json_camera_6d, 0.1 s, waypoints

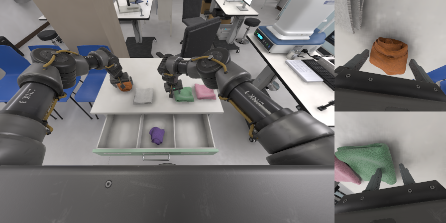R 58 -134 796, 19 29 94, -97 18 14, 48. L -322 -200 832, -8 22 97, -97 20 -13, 110. Base. Camera 1434, 0 -53 -85
{"right": {"position": [0.058, -0.134, 0.796], "rotation": [0.126, 0.942, -0.312, -0.973, 0.178, 0.145], "gripper": 0.048}, "left": {"position": [-0.322, -0.200, 0.832], "rotation": [0.222, 0.955, -0.198, -0.972, 0.200, -0.128], "gripper": 0.110}, "base": [0.000, 0.000, 0.000]}

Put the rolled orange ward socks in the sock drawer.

{"right": {"position": [0.057, -0.133, 0.796], "rotation": [0.126, 0.942, -0.312, -0.973, 0.178, 0.145], "gripper": 0.048}, "left": {"position": [-0.324, -0.196, 0.854], "rotation": [0.225, 0.954, -0.199, -0.971, 0.202, -0.131], "gripper": 0.110}, "base": [0.000, 0.000, 0.000]}
